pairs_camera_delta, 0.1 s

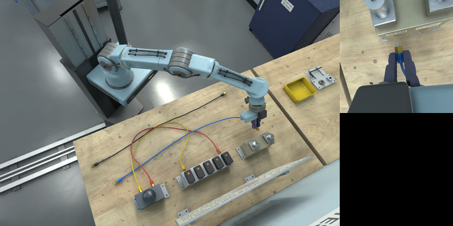R 407 55 950, 23 82 53, -91 37 -18, 12. Camera 975, 1 -42 -91

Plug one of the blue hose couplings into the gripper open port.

position x=+0 y=+3 z=+6 grip=-12
